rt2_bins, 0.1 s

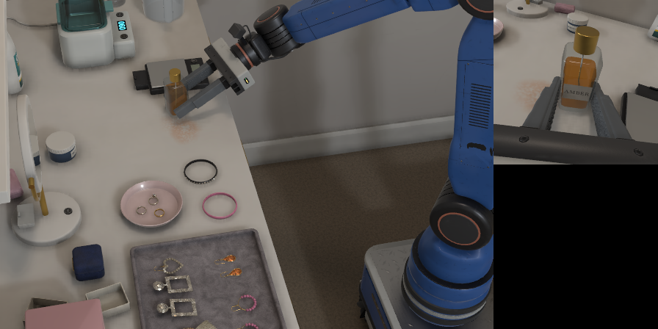R 880 -326 790, 88 22 -43, 25 -97 1, 43. Camera 1044 1028 1943, -17 -69 -70, -98 21 2

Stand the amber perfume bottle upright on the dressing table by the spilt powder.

0 128 128 127 129 128 128 189
